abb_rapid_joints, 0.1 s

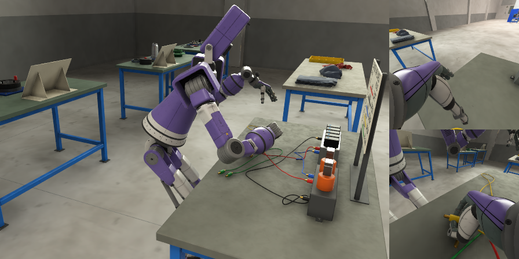R joints 59 28 -51 102 86 -91 -35, 308 -22 2, -45 -9 -89, -18 98 0, 2, tips 18 32 106, 19 56 108, 6 44 70, -10 40 62. L joints 23 40 36 128 44 -91 54, 438 412 179, 35 -35 -87, -71 -70 0, 96, tips 15 12 123, 21 -106 124, 4 -106 125, -13 -107 122. Torso joints 413. Base. Camera 250 -1674 739, -12 93 -35, 99 14 3
T_ROB_R: MoveAbsJ [59.1,27.7,-51.2,101.8,85.7,-90.7,-35.4], vmax, fine, tool0;
T_ROB_R: g_MoveTo 2.5;
T_ROB_R: Set_thumb [18.1,32.4,106.4];
T_ROB_R: Set_index [18.8,56.3,108.0];
T_ROB_R: Set_middle [6.2,43.6,69.9];
T_ROB_R: Set_ring [-9.9,40.4,62.1];
T_ROB_L: MoveAbsJ [22.7,40.1,36.4,128.4,43.8,-90.7,54.0], vmax, fine, tool0;
T_ROB_L: g_MoveTo 96.0;
T_ROB_L: Set_thumb [15.1,12.0,123.1];
T_ROB_L: Set_index [21.1,-105.7,124.2];
T_ROB_L: Set_middle [4.0,-106.2,125.3];
T_ROB_L: Set_ring [-12.5,-106.9,121.6];
Set_torso [412.7];
Set_base [0.0,0.0,0.0];

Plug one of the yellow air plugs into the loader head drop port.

T_ROB_R: MoveAbsJ [60.5,27.7,-50.3,103.5,87.0,-92.1,-33.0], vmax, fine, tool0;
T_ROB_R: g_MoveTo 0.6;
T_ROB_R: Set_thumb [18.1,41.9,101.5];
T_ROB_R: Set_index [20.8,44.8,102.0];
T_ROB_R: Set_middle [6.2,43.6,66.9];
T_ROB_R: Set_ring [-9.9,40.4,59.1];
